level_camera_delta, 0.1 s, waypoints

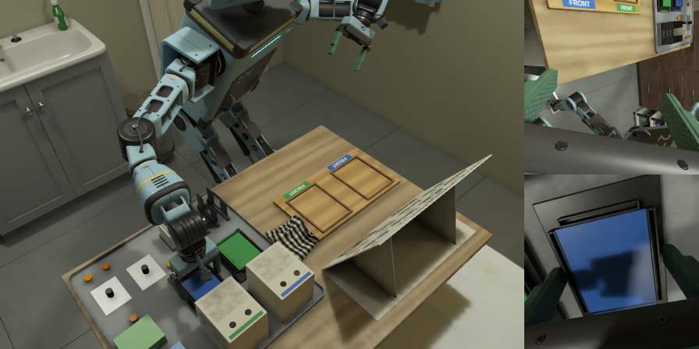R -201 1002 651, 0 100 0, -75 0 -66, 104. L 239 765 1324, -42 68 -60, -75 -63 -18, 110. Base. Camera 1029, -3 69 72, 100 4 0

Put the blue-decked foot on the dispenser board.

R500499500500500500478 L500500500500500500500 B500500500
